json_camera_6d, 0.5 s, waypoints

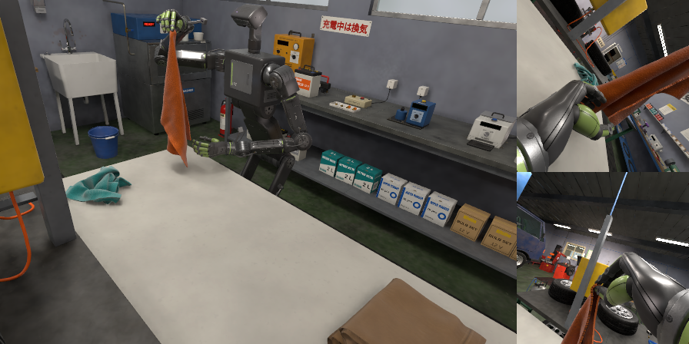R -353 -577 1297, -4 84 -54, -20 -53 -82, 0, tips 16 37 122, 22 47 125, 5 43 123, -12 47 122, -28 84 110. L -285 -152 1530, -91 -35 23, 37 -41 83, 45, tips 15 -17 124, 21 -77 125, 4 -78 125, -13 -78 122, -27 -79 109. Base. Camera 1549, 8 -88 -47
{"right": {"position": [-0.353, -0.577, 1.297], "rotation": [0.979, -0.079, -0.188, -0.200, -0.534, -0.822], "gripper": 0.000, "thumb": [0.016, 0.037, 0.122], "index": [0.022, 0.047, 0.125], "middle": [0.005, 0.043, 0.123], "ring": [-0.012, 0.047, 0.122], "little": [-0.028, 0.084, 0.110]}, "left": {"position": [-0.285, -0.152, 1.530], "rotation": [0.201, -0.841, -0.502, 0.371, -0.409, 0.834], "gripper": 0.045, "thumb": [0.015, -0.017, 0.124], "index": [0.021, -0.077, 0.125], "middle": [0.004, -0.078, 0.125], "ring": [-0.013, -0.078, 0.122], "little": [-0.027, -0.079, 0.109]}, "base": [0.000, 0.000, 0.000]}

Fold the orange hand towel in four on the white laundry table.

{"right": {"position": [-0.353, -0.577, 1.297], "rotation": [0.979, -0.078, -0.187, -0.200, -0.534, -0.822], "gripper": 0.000, "thumb": [0.021, 0.073, 0.102], "index": [0.017, 0.023, 0.111], "middle": [0.005, 0.034, 0.118], "ring": [-0.012, 0.048, 0.122], "little": [-0.028, 0.084, 0.110]}, "left": {"position": [-0.327, -0.170, 1.542], "rotation": [0.200, -0.842, -0.502, 0.371, -0.409, 0.834], "gripper": 0.043, "thumb": [0.015, -0.018, 0.124], "index": [0.021, -0.075, 0.125], "middle": [0.004, -0.076, 0.125], "ring": [-0.013, -0.077, 0.122], "little": [-0.027, -0.079, 0.109]}, "base": [0.000, 0.000, 0.000]}
